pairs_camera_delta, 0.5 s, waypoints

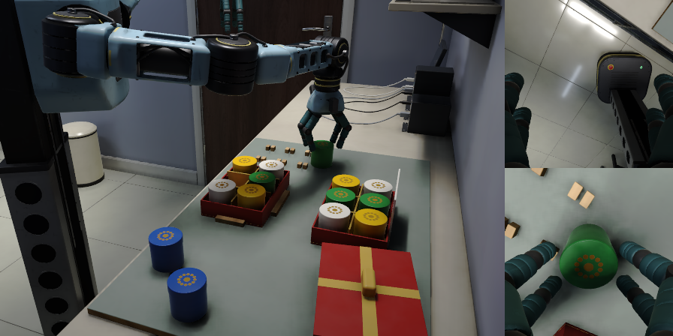R 176 -64 1070, 0 91 42, 97 -11 23, 56, tips 18 -37 131, 19 35 131, -19 35 131, -19 -35 131. L -63 -427 1291, 0 90 43, 16 42 -89, 112, tips 19 66 131, 19 -66 131, -19 -66 131, -19 66 131. Base. Camera 475, 0 -90 -43

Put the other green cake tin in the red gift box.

R: position x=-1 y=+4 z=+2 rotation rx=+0.0 ry=+0.0 rz=-0.1 grip=-33 thumb thumb_x=+0 thumb_y=+20 thumb_z=-4 index index_x=+0 index_y=-27 index_z=-6 middle middle_x=+0 middle_y=-27 middle_z=-6 ring ring_x=+0 ring_y=+26 ring_z=-6 | L: position x=+0 y=+0 z=+0 rotation rx=+0.1 ry=+0.0 rz=+0.0 | base forward=+0 left=+0 turn_left=+0.0
